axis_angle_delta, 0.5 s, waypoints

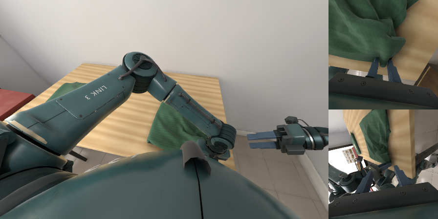R 341 -271 138, 0 82 -57, 0 -57 -82, 59. L 287 -127 22, 1 -2 -100, 1 -100 2, 24. Base. Head 12 50. Camera 105 16 528, 63 13 -77, 21 -98 0

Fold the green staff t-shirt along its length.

right position: 0.1 0.1 0.1
left position: -0.2 0.1 0.1; rotation: -0.76 0.65 0.05 0.9; gripper: 2.7
base: 0.0 0.1 0.0
head: -0.1 -0.2
